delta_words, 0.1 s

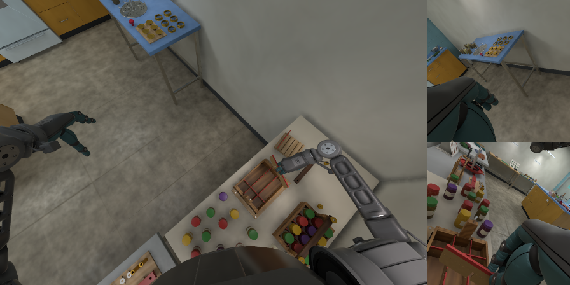R 333 712 108, -12 99 -5, -95 -13 -29, 0, tips 15 39 124, 24 52 125, 7 53 125, -10 43 55. L -410 432 178, 0 100 0, 18 0 -98, 96, tips 15 12 123, 21 -106 124, 4 -106 125, -13 -107 122. Base. Camera 1722, 0 94 34, 100 0 0

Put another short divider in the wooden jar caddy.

R left 27 down 21 near 29 ccw 9 tipleft 1t501513495i498494498m499494497r500500501 B500500500
